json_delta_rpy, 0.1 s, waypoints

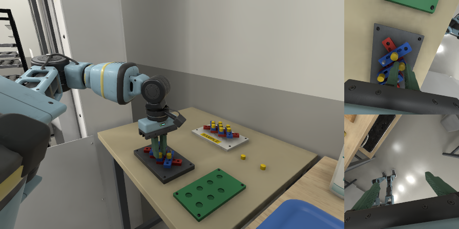R 415 -380 295, 0 0 -100, 0 -100 0, 110. L 276 524 54, 0 0 -100, -81 -58 0, 15. Base. Camera 317 -4 388, 0 93 -36, 100 -1 -2

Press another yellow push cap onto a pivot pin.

{"right": {"position": {"x": 0.7, "y": 1.3, "z": 0.6}, "rotation": {"roll": -0.1, "pitch": 0.0, "yaw": 0.0}}, "left": {"position": {"x": 0.1, "y": 0.1, "z": 0.0}, "rotation": {"roll": -0.3, "pitch": 0.3, "yaw": -0.1}, "grip": 0.22}}
